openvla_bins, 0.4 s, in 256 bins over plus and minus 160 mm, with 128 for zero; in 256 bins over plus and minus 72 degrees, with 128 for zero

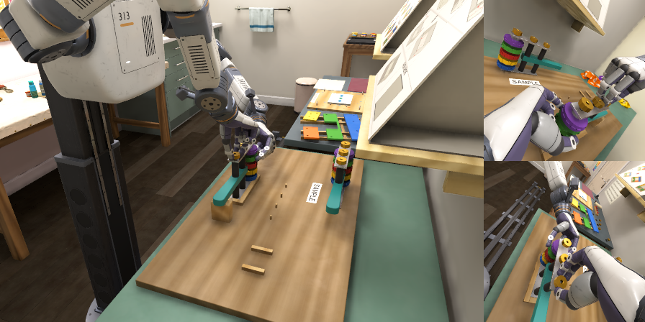R -17 -22 917, 1 88 47, 55 -40 74, 18, tips 15 29 124, 24 63 126, 6 62 125, -10 42 58, -22 41 53. L 23 -18 1033, -54 67 -52, -82 -26 51, 32, tips 15 -14 124, 15 -77 125, 6 -45 63, -10 -43 56, -22 -42 51. Base. Camera 567, -1 -89 -46

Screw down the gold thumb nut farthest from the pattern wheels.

128 127 129 129 189 160 9 128 129 127 128 128 128 128 128 128 128 128 128 128 128 128 128 128 128 128 128 128 46 128 128 128 128 128 128 128 128 128 128 128 128 128 128 128 128 128 128
